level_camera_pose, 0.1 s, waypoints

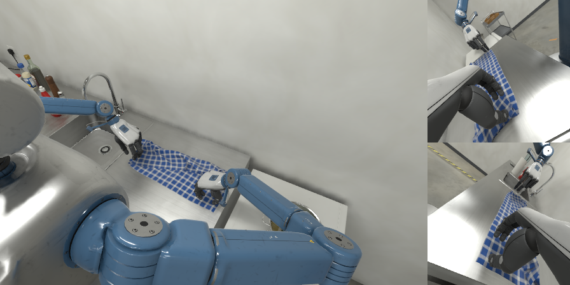R 6 1029 612, -1 100 2, -86 -2 51, 48, tips 21 32 176, 33 101 178, 9 101 178, -14 57 94, -30 56 85. L -421 1001 864, 0 100 0, -88 0 48, 40, tips 21 -36 177, 33 -98 178, 9 -97 177, -14 -57 93, -30 -55 84. Camera 1149, 2 72 69, 100 -3 0
R501757403499600502414498551048t500500500i500500500m500500500r500500500l500500500 L395750466500600500412500548040t500500500i500500500m500500500r500500500l500500500

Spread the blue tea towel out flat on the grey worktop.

R501759403499600502414498551049i501501500l501499499 L398752463501600499412501548044t500504500i500497500m500496501r500501500
